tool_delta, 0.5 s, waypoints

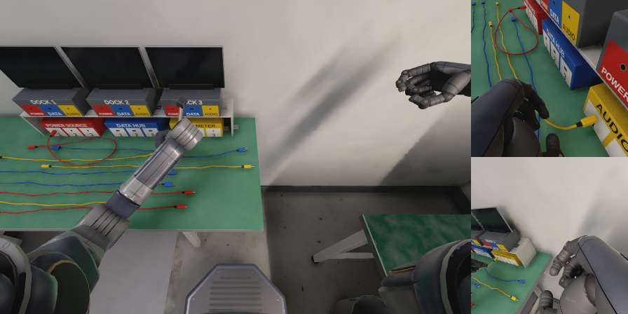R 382 275 368, -81 56 -16, -19 0 98, 11, tips 17 29 107, 18 66 108, 6 43 74, -10 40 66, -22 39 60. L -228 551 473, 8 84 53, 100 -7 -4, 11, tips 18 -28 106, 17 -66 108, 6 -43 74, -10 -41 64, -22 -40 57. Base. Head 0 54. Camera 1416, 0 81 59, 100 0 0

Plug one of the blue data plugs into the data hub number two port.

R500500500500500500501t500500500i500499500m500500500r500500500l500500500 L494491430472506531500t500500500i500500500m500500500r500500502l501500502 E499499
